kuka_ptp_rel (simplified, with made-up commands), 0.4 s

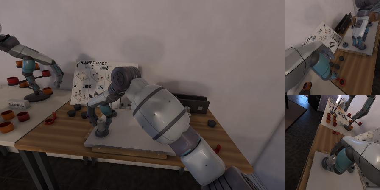R joints 98 11 -56 101 74 -84 -13, 643 209 75, 0 0 -100, 1 100 0, 34, tips 21 30 153, 34 85 155, 9 85 154. L joints 106 91 -52 117 96 -70 6, 612 458 219, -1 -1 -100, -92 38 0, 52, tips 21 -22 154, 34 -94 155, 9 -94 154. Torso joints 290. Camera 282 -114 436, 85 32 -43, 38 -93 5

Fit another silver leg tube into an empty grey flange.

R: PTP_REL {A1 1.31, A2 -0.38, A3 0.80, A4 0.02, A5 0.94, A6 -1.13, A7 0.77}
R: GRIP(33.5)
L: PTP_REL {A1 0.00, A2 0.06, A3 0.00, A4 0.03, A5 0.03, A6 0.03, A7 -0.01}
L: GRIP(51.7)
